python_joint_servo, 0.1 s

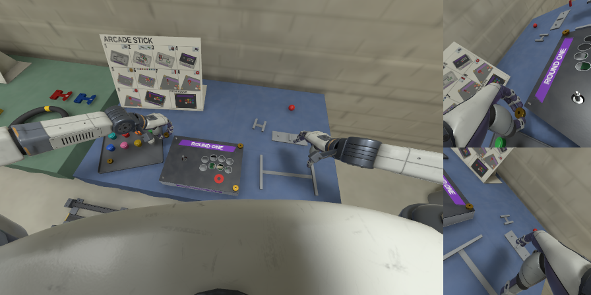R joints 55 90 -95 131 21 -39 68, 380 -336 163, 0 0 -100, 99 14 0, 95, tips 15 -9 124, 23 101 126, 6 102 126, -10 40 66, -21 39 60. L joints 68 59 -101 101 64 -27 11, 521 228 115, 0 0 -100, -75 67 0, 18, tips 15 -31 124, 24 -64 125, 6 -64 125, -10 -42 56, -22 -41 51. Torso joints 775. Base. Head -3 62. Camera 115 -3 728, 47 -2 -88, -5 -100 0
right.servo_j([0.963, 1.562, -1.666, 2.293, 0.370, -0.675, 1.189])
right.gripper.move(0.095)
right.move_thumb(0.015, -0.009, 0.124)
right.move_index(0.023, 0.101, 0.126)
right.move_middle(0.006, 0.102, 0.126)
right.move_ring(-0.010, 0.040, 0.066)
right.move_little(-0.021, 0.039, 0.060)
left.servo_j([1.188, 1.025, -1.767, 1.757, 1.116, -0.463, 0.199])
left.gripper.move(0.018)
left.move_thumb(0.015, -0.031, 0.124)
left.move_index(0.024, -0.064, 0.125)
left.move_middle(0.006, -0.064, 0.125)
left.move_ring(-0.010, -0.042, 0.056)
left.move_little(-0.022, -0.041, 0.051)
torso.move(0.775)
base.move(0.000, 0.000, 0.000)
head.move(-0.050, 1.080)

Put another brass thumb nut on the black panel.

right.servo_j([0.963, 1.562, -1.667, 2.295, 0.368, -0.677, 1.191])
right.move_thumb(0.015, -0.008, 0.125)
right.move_index(0.023, 0.102, 0.126)
left.servo_j([1.159, 0.951, -1.732, 1.739, 1.027, -0.499, 0.301])
left.gripper.move(0.003)
left.move_thumb(0.016, -0.039, 0.122)
left.move_index(0.023, -0.060, 0.124)
left.move_middle(0.006, -0.060, 0.124)
left.move_ring(-0.011, -0.042, 0.056)
left.move_little(-0.021, -0.041, 0.051)
